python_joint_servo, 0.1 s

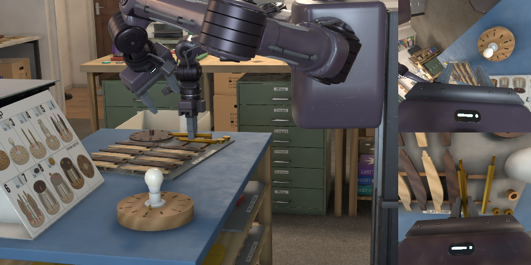R joints 101 72 -120 70 -73 12 -79, 446 -555 56, -2 4 -100, -23 -97 -4, 14. L joints 114 56 -98 110 -64 47 112, 421 95 304, -20 -62 -76, 68 47 -56, 58. Torso joints 771. Base. Camera 171 1512 574, 12 -96 -24, -99 -11 -4
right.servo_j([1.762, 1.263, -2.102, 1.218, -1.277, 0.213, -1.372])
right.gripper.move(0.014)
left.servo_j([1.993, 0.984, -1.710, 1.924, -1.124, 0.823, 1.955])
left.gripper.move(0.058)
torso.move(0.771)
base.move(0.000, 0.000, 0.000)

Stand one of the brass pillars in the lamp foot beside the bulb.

right.servo_j([1.782, 1.230, -2.089, 1.247, -1.348, 0.312, -1.529])
right.gripper.move(0.000)
left.servo_j([1.920, 0.886, -1.710, 1.885, -1.010, 0.780, 2.035])
left.gripper.move(0.026)
torso.move(0.772)
